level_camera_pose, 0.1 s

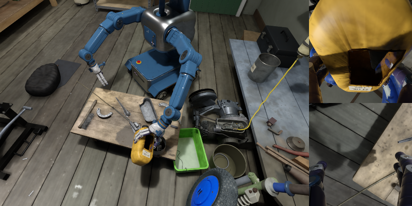R -375 918 911, 28 96 5, 40 -7 -91, 126, tips 0 -75 146, 12 74 147, -12 74 147. L -28 856 345, -61 65 -45, 77 62 -15, 96, tips 0 57 146, 12 -56 147, -12 -56 147. Camera 1253, 3 80 59, 100 -3 0
R406729478528596505540493409126t500500500i500500500m500500500 L493714336439565455577562485096t500500500i500500500m500500500

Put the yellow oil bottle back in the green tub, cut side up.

L494713336450575456586549485081t500473499i500523500m500522500
